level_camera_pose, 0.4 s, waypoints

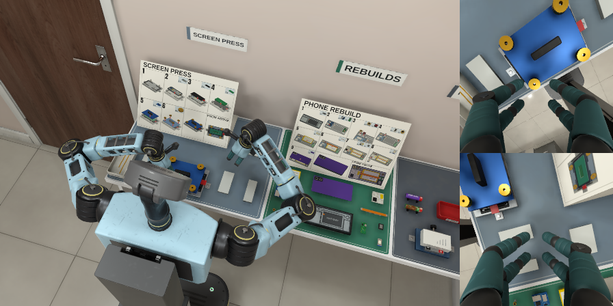R 68 1274 811, -23 96 13, 50 0 86, 17, tips 19 -17 131, 19 17 131, -19 17 131, -19 -17 131. L -212 1290 740, 5 100 4, 66 0 -75, 38, tips 19 27 131, 19 -27 131, -19 -28 131, -19 27 131. Base. Camera 1399, 3 84 54, 100 -3 0
R517818453477596513550500586017t500500500i500500500m500500500r500500500 L447822435505600504566500425038t500500500i500500500m500500500r500500500 B500500500

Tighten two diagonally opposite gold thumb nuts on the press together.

R490826452497600500509500600017t500501500i500499499m500501500 L446824435499600504599500517038r500501500
